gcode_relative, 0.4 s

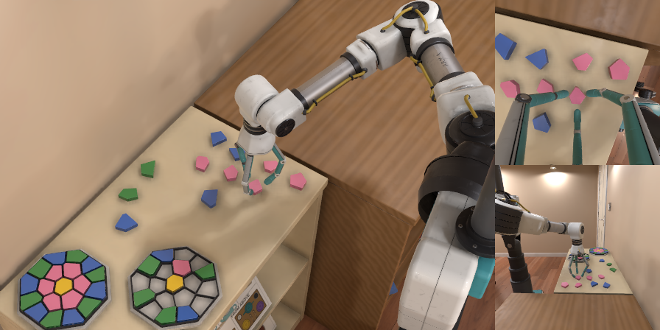R 484 -289 30, 0 0 -100, -89 45 0, 42, tips 0 -27 199, 24 14 199, -24 14 199. Base. Camera 54 676 1418, 26 -57 -78, -90 -43 1

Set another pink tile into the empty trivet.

G91 G1 X0.7 Y1.0 Z-6.3
